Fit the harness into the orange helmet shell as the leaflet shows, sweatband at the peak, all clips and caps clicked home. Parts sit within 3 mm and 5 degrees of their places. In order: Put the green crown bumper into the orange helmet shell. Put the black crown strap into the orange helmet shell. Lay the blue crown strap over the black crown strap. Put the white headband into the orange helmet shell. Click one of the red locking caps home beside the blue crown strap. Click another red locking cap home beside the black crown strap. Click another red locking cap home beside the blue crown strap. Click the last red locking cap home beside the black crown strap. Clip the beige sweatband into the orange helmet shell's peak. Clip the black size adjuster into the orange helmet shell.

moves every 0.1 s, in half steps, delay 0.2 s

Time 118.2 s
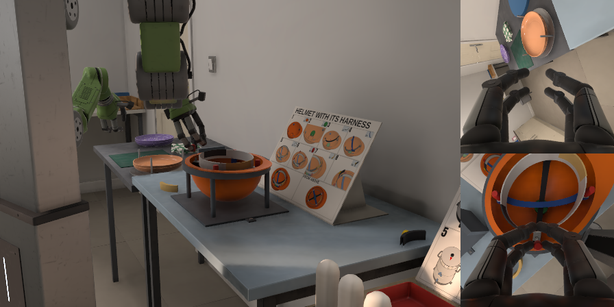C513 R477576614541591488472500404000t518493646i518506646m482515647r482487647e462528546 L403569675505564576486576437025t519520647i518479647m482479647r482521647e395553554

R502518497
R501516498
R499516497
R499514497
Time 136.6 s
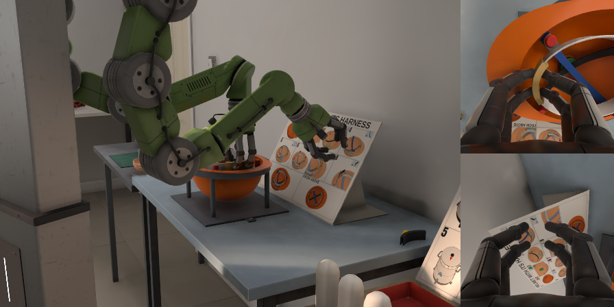C513 R568568558563564543429571499025t518479646i518520646m482520647r482480647e470558491 L508585583500600500456500590006t518511645i518490646m482489646r482511646e435538565

Lt500501500i500498500m500499500r500501500
L496510500t500501499i500498499m500499499r500502499
Lt500505500i500494500m500495500r500507500
Lt501507500i500492500m500493500r500508500
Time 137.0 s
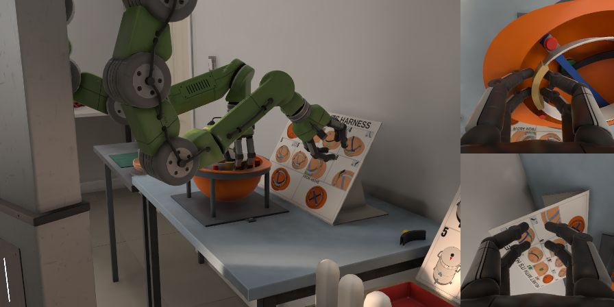C513 R568568558563564543429571499025t518479646i518520646m482520647r482480647e470558491 L507587583499600500456500590011t517514646i518487646m482486646r482513646e434539565

Lt501507501i500490501m500492501
Lt501502501i500490501m500492501
Li500491502m500493501
Li500491502
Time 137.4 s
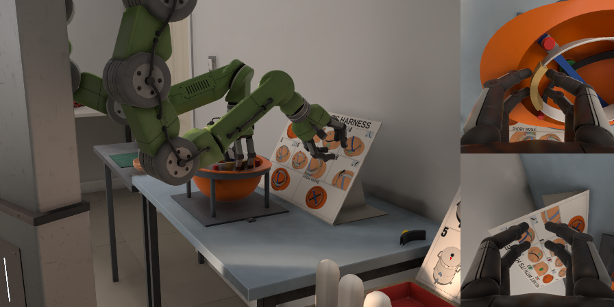C513 R568568558563564543429571499025t518479646i518520646m482520647r482480647e470558491 L507587583499600499456500590022t518521646i518483645m482482646r482520646e434540565

L499498495i500491502m500494501
L499486495i500491502m500494501
L499470495i500491502
L500442496m500498501
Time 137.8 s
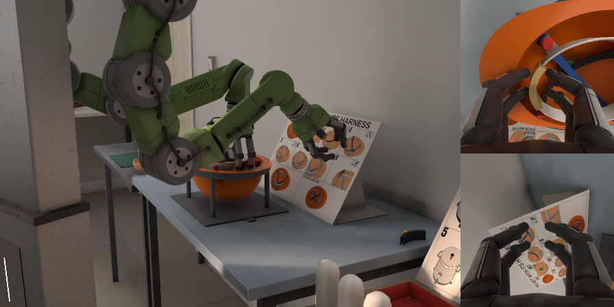C513 R568568558563564543429571499025t518479646i518520646m482520647r482480647e470558491 L507587584499600499456500590024t518520647i518480646m482479646r482521646e434540565

L498422499i500501500m500503500
L497426501i500505499m500504500
Re502502501 L497446501i500506499e506454501
L497470501
